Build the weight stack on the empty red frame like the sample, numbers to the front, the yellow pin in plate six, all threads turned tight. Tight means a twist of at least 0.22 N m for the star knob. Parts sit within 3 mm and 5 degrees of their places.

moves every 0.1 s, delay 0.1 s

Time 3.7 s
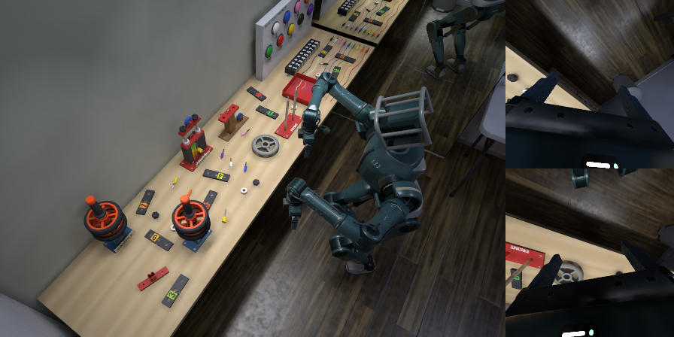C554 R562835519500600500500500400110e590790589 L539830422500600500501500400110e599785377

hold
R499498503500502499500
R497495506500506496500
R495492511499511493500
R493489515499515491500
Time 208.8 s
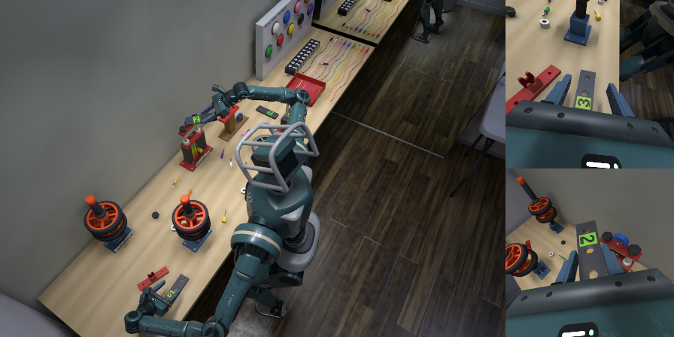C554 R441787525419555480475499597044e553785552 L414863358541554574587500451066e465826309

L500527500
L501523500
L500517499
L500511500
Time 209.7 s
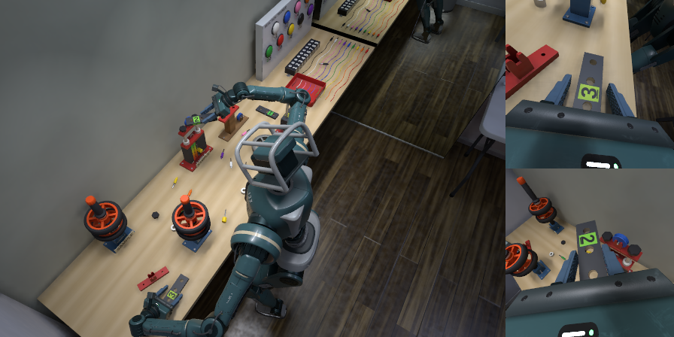C554 R441787525419555480475499597044e553785552 L414877358541554573587500451066e464831314

hold
L500500500500500500460
L500500500500500500460
L500500500500500500490
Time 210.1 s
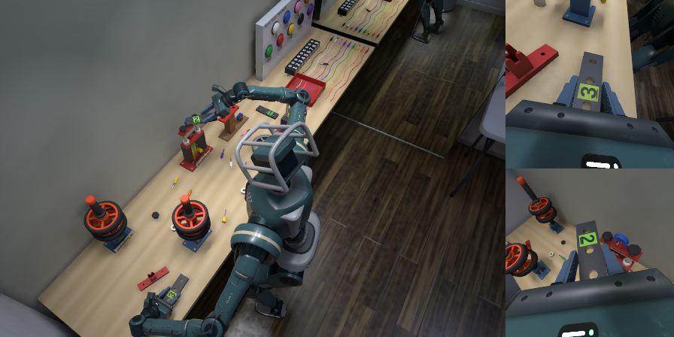C554 R441787525419555480475499597044e553785552 L414878358541554573587500451044e464831314

L500500500500500500490
L500499500500500500490
L500493500
L500485500
L501477499
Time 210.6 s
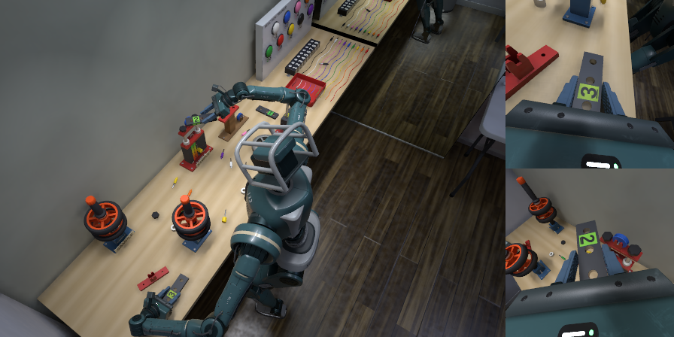C554 R440787525419555480475499597044e553785552 L414876358541555573587500451044e464831314

L503472498501500500500
L511468498501501500500
L521466498
L531470498501501500500
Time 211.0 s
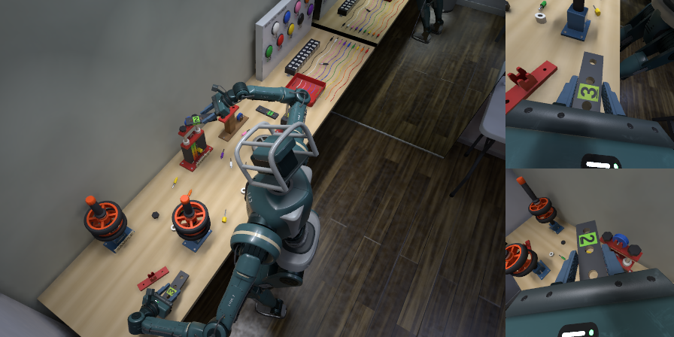C554 R440787525419555480475499597044e553785552 L418862358541555573587501451044e470824306

L536474499501502500500
L533480502501502499500
L527484504501502499500
L520489503
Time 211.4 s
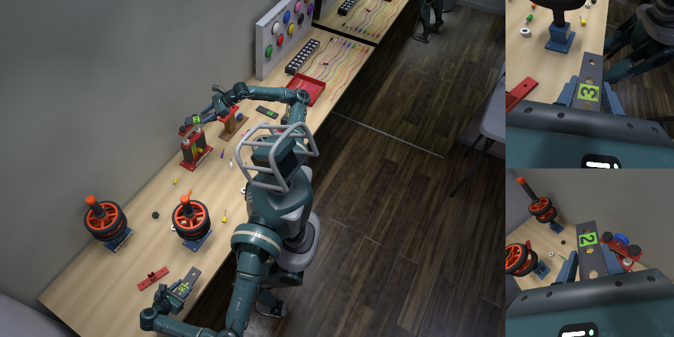C554 R441787525419555480475499597044e553785552 L432853359543554572586501449044e480815298

L513493502
L506496501
L502498500
hold
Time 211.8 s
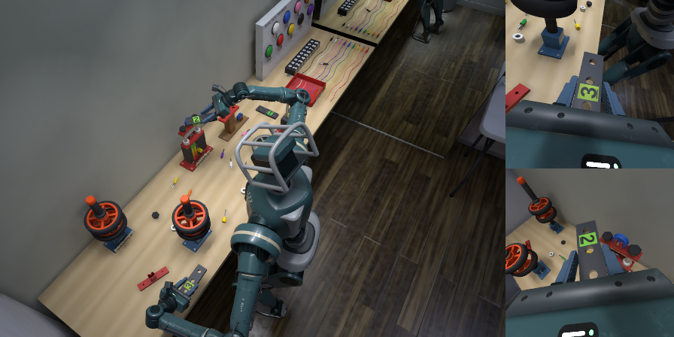C554 R441787525419555480475499597044e553785552 L436852360543554572586501448044e483815297

hold
L500499500
B499498500
B498496500
B497493500
B496490500
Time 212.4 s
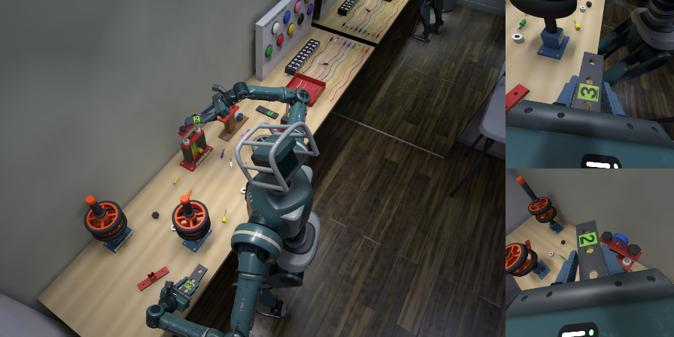C554 R441787526419555480475499597044e555785554 L437852360543554572586501448044e485815298

B495487500
B493484500
B492481500
B491479499
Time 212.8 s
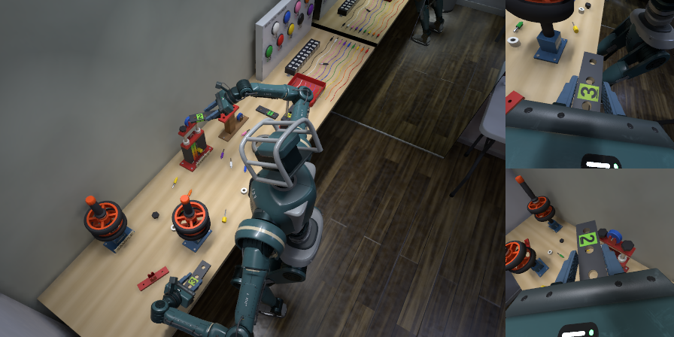C554 R446787531419555480475499597044e559785559 L441852366543554572586501448044e490815304

B490477499
B489475500
B488472500
B487470500
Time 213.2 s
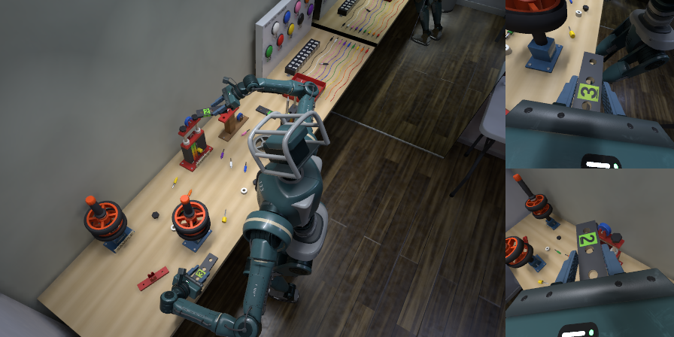C554 R452787538419555480475499597044e565785566 L448852373543554572585501448044e495815310

B486468500
B485467500
B485465499
B485465499
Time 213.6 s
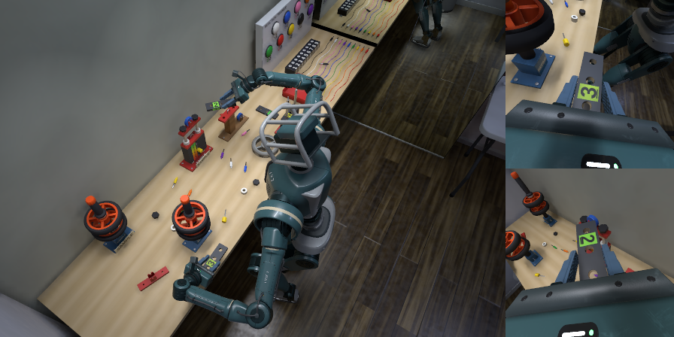C554 R464787551419555480476499597044e579785580 L459852386543554572585501448044e508815325

B484463500
B483462500
B483461499
B483461499
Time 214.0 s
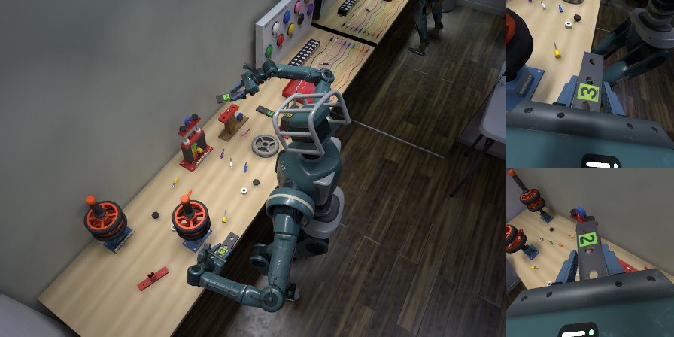C554 R475787563419555480476499597044e588785590 L470852398543554572585501448044e517815335

B484461500
B484462500
B484462500
B483462500
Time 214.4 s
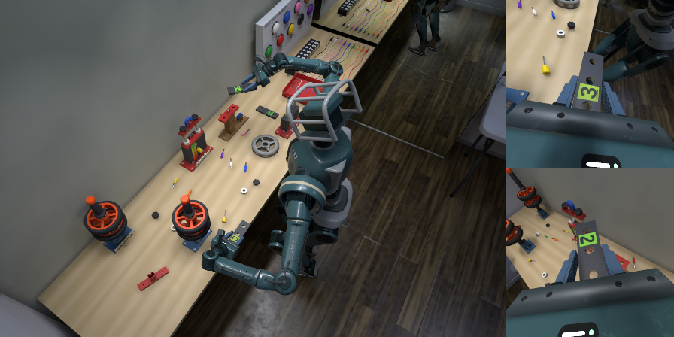C554 R489787579419555480476499597044e604785608 L484852414544554572585501448044e532815353

B484463499
B484464499
B485465500
B485466500
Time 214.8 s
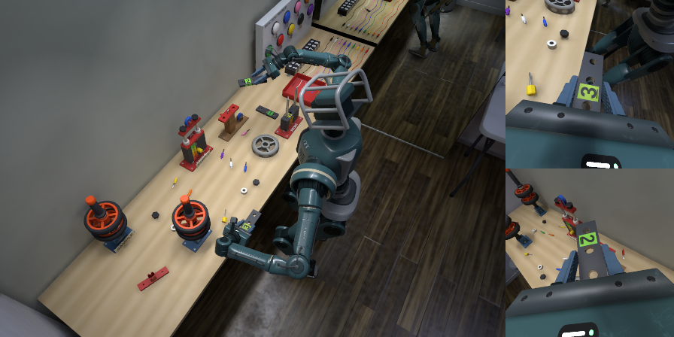C554 R501787593419555480476499597044e616785621 L496852427544554572585501448044e544815366

B486467500
B487469499
B488471499
B488474500
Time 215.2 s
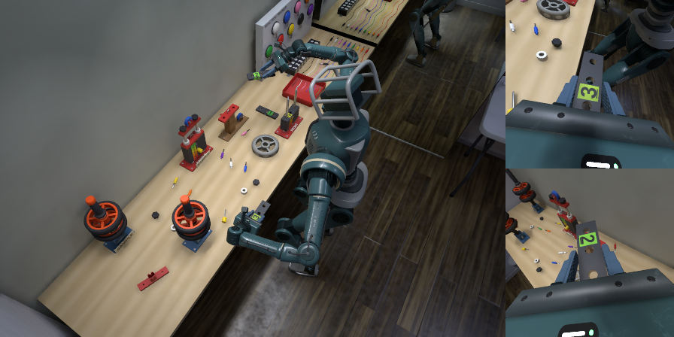C554 R511787603419555480476499597044e624785629 L505852438544554572585501448044e552815375

B489476500
B490478500
B492481500
B493483500
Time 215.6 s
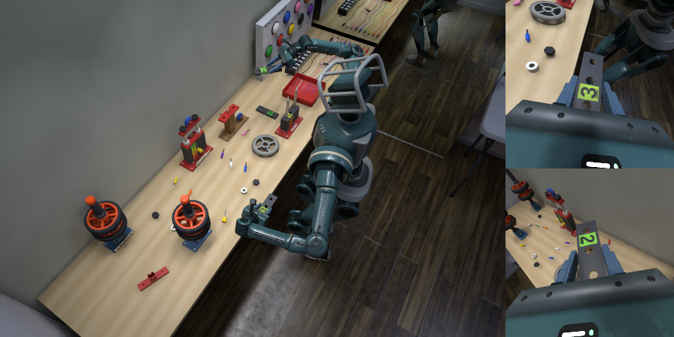C554 R519787612419555480476499597044e632785638 L513852446544554572585501448044e560815383

B494486500
B495489500
B497492500
B498494500
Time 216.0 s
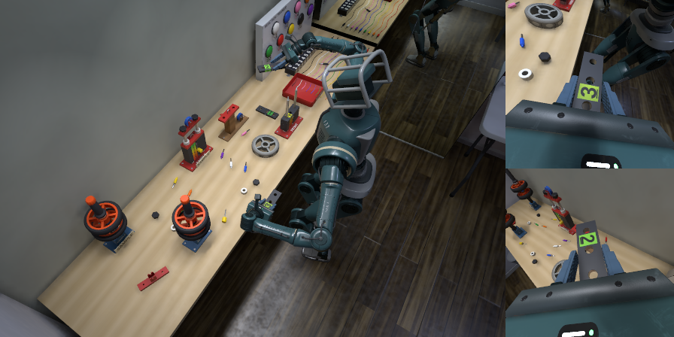C554 R524787617419555480476499597044e637785644 L518852452544554572585501448044e565815389

hold
hold
hold
hold
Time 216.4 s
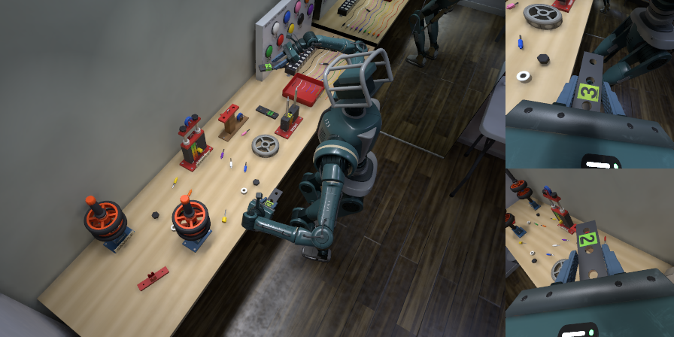C554 R524787618419555480476499597044e637785644 L519852453544554572585501448044e566815390

hold
L502497507
L505495515
L507493524
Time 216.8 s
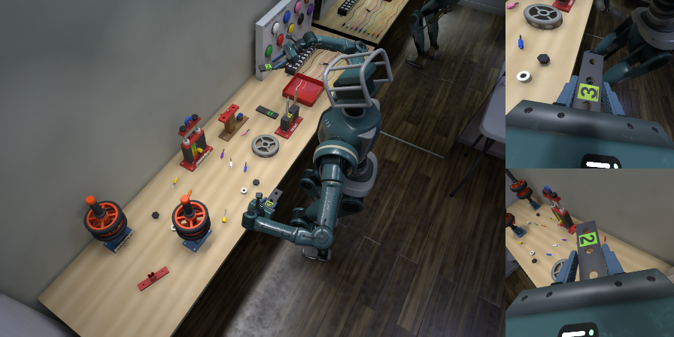C554 R524787618419555480476499597044e637785644 L519851455544554572585501448044e565815390

L509491531
L511490537
L513488543
L514487547
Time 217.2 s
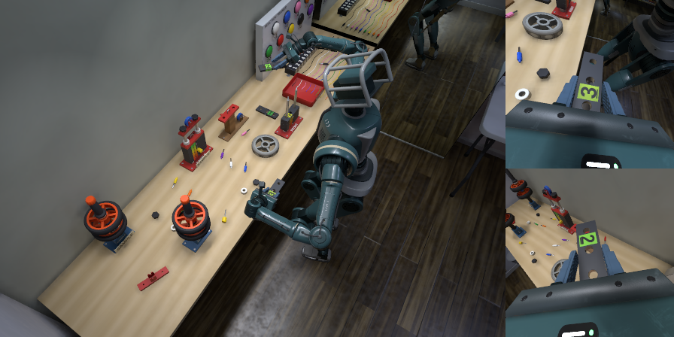C554 R524787618419555480476499597044e637785645 L522848467544554572585501447044e563815390

L514486547
L514486546
L515485546
L516485546501501500500e478527525
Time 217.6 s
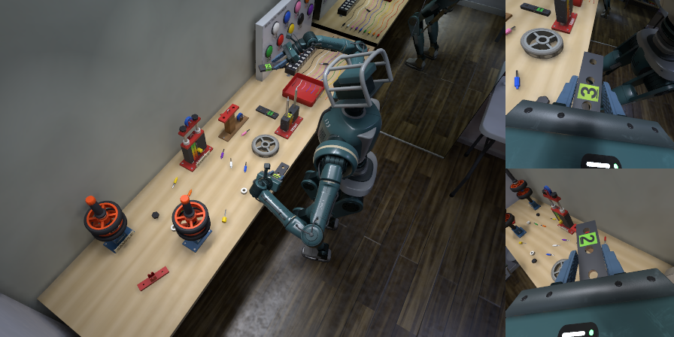C554 R524787618419555480476499597044e637785645 L529842491544554572585501447044e553820396

L516484546e476529531
L516483547
L516483546
L516482546
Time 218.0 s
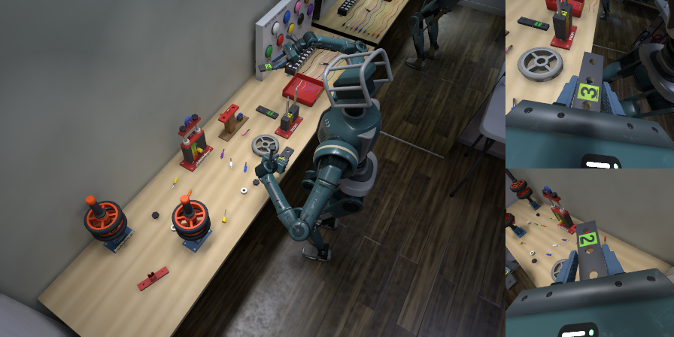C554 R524787618419555480476499597044e637785645 L536836511545554571584501446044e542831411

L516481546
L516481545
L517480545
L516480545e478506555
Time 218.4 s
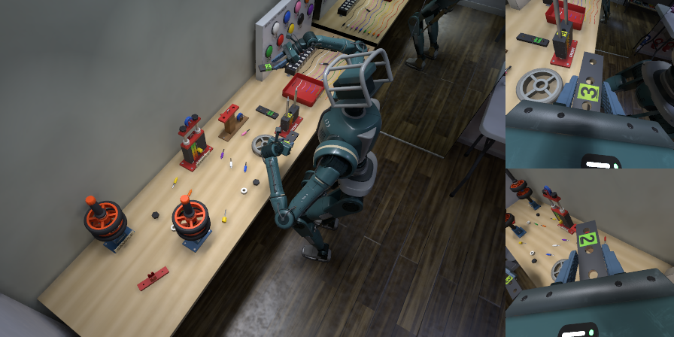C554 R524787618419555480476499597044e637785645 L542830529545554571584501446044e532836426

L516480545
L516479545
L516478545501500500500
L517478544
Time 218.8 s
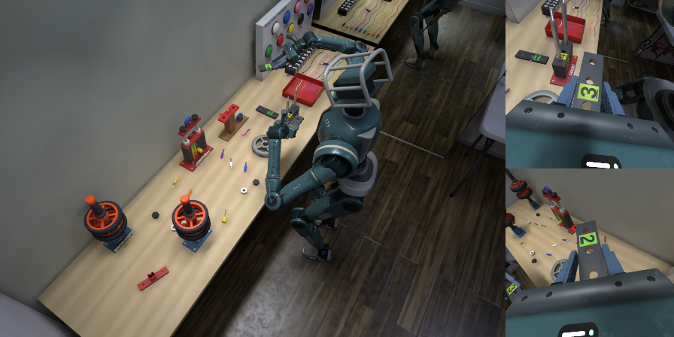C554 R524787618419555480476499597044e637785645 L549822549545554571584501446044e523836449

L516478543
L515477543
L515478541
L513481535
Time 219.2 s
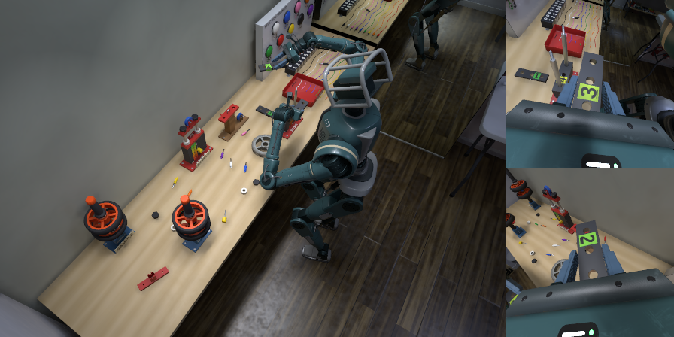C554 R524787618419555480476499597044e637785645 L556813568545554571584501446044e518830472

L510483529
L507487521
L505491514
L502495506
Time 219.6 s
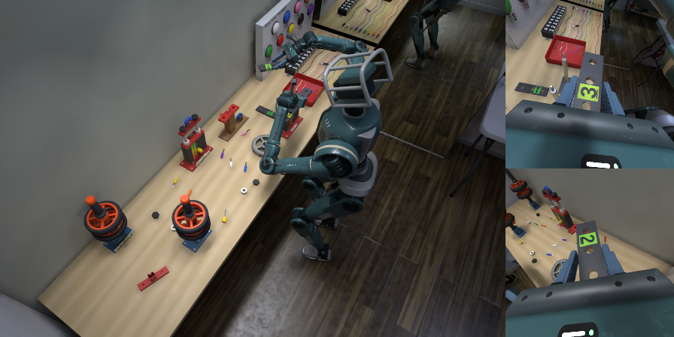C554 R524787618419555480476499597044e637785645 L561806582545554571584501446044e519823488

hold
L500498500
hold
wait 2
L497499503
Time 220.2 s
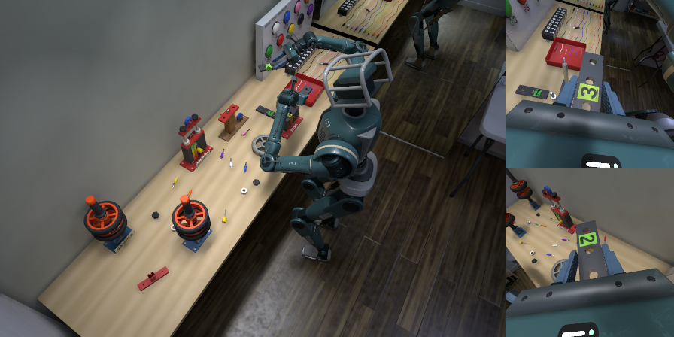C554 R524787618419555480476499597044e637785645 L561805583545554572584501446044e519823488

L492499510
L487500517
L483501521
L481502522501500499500
